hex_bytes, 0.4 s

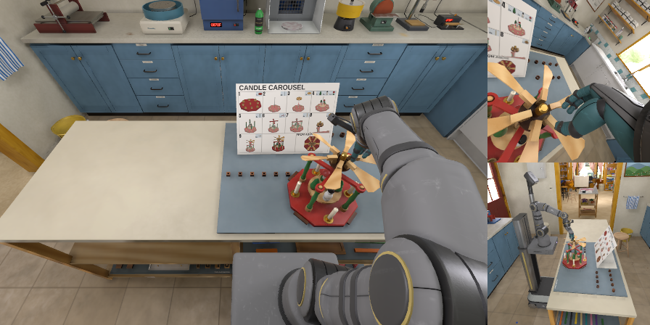R 320 435 368, -2 100 0, 86 2 52, 25, tips 13 21 104, 20 58 105, 5 58 105. Base. Head 0 52. Camera 721, 0 78 62, 100 0 0

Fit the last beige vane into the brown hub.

57EAA05F58008008008BA8047B57FB80684680180183A800800800800800800
